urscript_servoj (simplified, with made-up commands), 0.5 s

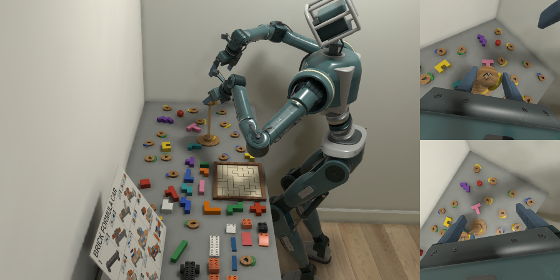R joints 108 -10 -86 70 -103 102 97, 497 99 297, 47 -17 -87, -34 -94 0, 110. L joints 33 60 -22 130 -122 74 26, 479 230 208, 68 -30 -67, -41 -91 0, 54. Torso joints 345. Base. Camera -349 1998 1135, 37 -78 -50, -90 -44 3
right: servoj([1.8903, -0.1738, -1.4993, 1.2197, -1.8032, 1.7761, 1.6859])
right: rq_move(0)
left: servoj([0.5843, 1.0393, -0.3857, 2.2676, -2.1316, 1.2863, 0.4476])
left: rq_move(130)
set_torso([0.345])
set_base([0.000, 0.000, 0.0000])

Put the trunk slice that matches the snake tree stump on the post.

left: servoj([0.4017, 1.0404, -0.4153, 2.2486, -2.2724, 1.1260, 0.4346])
left: rq_move(145)
